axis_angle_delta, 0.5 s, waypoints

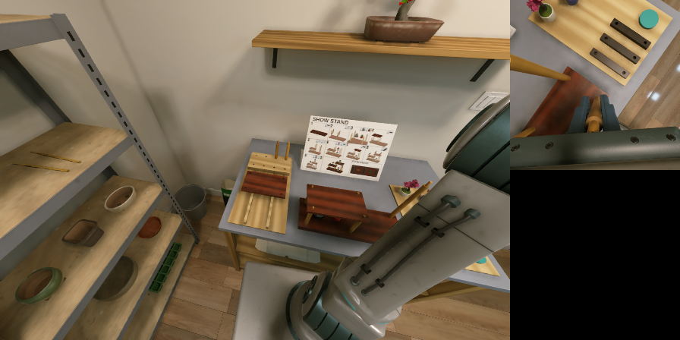R 355 -370 204, 21 -29 -93, -80 -59 0, 15. Base. Camera 1 164 721, 68 10 -73, 15 -99 0

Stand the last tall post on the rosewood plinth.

position: 0.0 0.2 0.3; rotation: 0.98 0.21 0.04 0.6; gripper: 3.2
base: 0.0 0.0 0.0
